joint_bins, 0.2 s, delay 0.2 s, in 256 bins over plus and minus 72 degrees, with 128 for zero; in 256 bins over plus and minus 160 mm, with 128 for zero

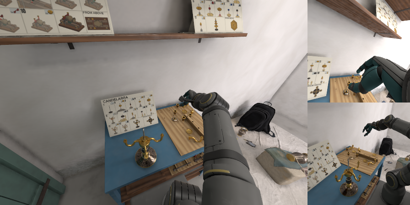R joints 35 -35 -7 124 32 36 -7, 372 -163 402, 56 17 -81, 67 -67 32, 21, tips 13 16 105, 13 62 106, 5 37 62. Torso joints 459. Base. Camera 20 127 708, 76 -29 -59, -36 -93 0

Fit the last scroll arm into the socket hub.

140 132 134 126 120 126 140 65 128 128 128 128 128 128 128 128 128 128 128 128 128
